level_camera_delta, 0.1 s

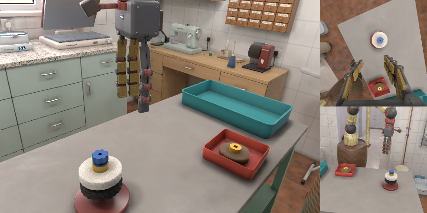R -39 196 452, 1 100 0, -47 1 88, 70. Camera 501, 3 43 90, 100 -6 0

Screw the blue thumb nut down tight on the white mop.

done
